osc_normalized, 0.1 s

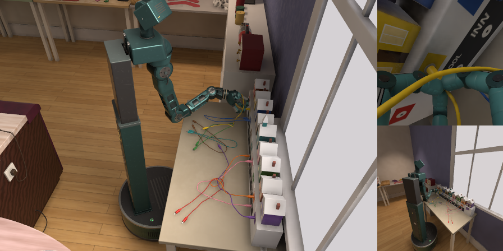R 606 -21 125, 68 -34 -66, -59 29 -75, 1, tips 0 -5 133, 9 5 137, -10 5 137. Base. Camera -238 -1268 1309, 26 69 -67, 94 -34 2

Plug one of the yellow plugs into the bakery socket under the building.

[0.017, -0.012, 0.006, 0.000, 0.000, 0.000, 1.00, 0.000, 0.000, 0.000, 0.000, 0.000, 0.000, 0.000, 0.000, 0.000, -0.001, 0.000, 0.001]
